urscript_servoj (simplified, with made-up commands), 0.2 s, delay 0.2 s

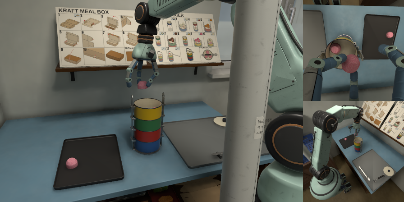R joints -21 22 80 5 75 -40, 474 210 312, -10 10 -99, 52 85 4, 65, tips 0 -25 146, 56 32 146, -26 17 148. Torso joints 281. Base. Camera -277 431 545, 88 -31 -37, -32 -95 3
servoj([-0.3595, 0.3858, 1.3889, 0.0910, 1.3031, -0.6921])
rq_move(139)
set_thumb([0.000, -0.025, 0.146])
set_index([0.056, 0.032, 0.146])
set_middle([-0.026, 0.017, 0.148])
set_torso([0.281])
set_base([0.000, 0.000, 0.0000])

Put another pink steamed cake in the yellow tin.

servoj([-0.3563, 0.4262, 1.4660, 0.0854, 1.2026, -0.7091])
rq_move(166)
set_thumb([0.000, -0.023, 0.146])
set_middle([-0.023, 0.013, 0.147])
set_base([0.000, 0.000, -0.0001])
